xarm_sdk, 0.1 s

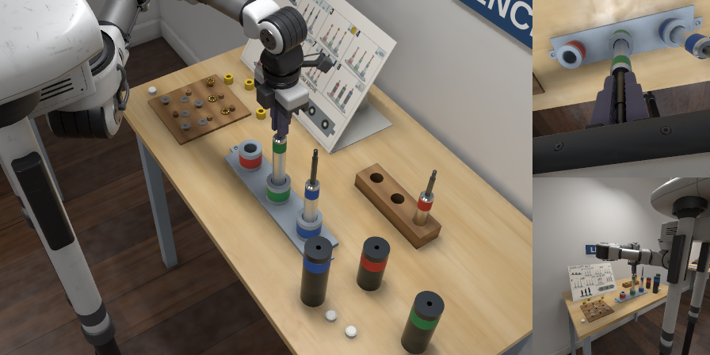R 575 -72 226, 0 0 -100, 1 -100 0, 11. Base. Camera 67 -784 1074, 37 55 -75, 83 -55 0
arm.set_servo_cartesian([575.3, -72.2, 226.1, 179.9, -0.1, 0.3])
arm.set_gripper_position(82)
base.move(0.0, 0.0, 0.0)

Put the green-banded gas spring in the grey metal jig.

arm.set_servo_cartesian([575.3, -72.2, 220.1, 179.8, -0.1, 0.3])
arm.set_gripper_position(0)
base.move(-0.2, 0.2, 0.0)
